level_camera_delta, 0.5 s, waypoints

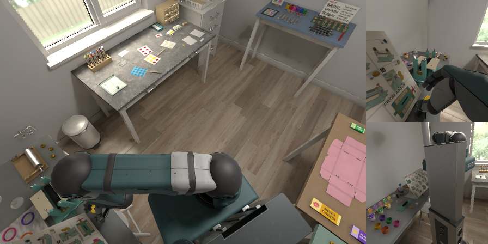R -420 893 60, -41 76 -50, -79 -3 61, 33, tips 15 23 124, 23 71 125, 6 71 125. Base. Head -28 58. Camera 1865, 0 85 53, 100 0 0

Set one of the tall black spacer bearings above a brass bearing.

R502590489482509513501t500500500i500500500m500500500 B500500500
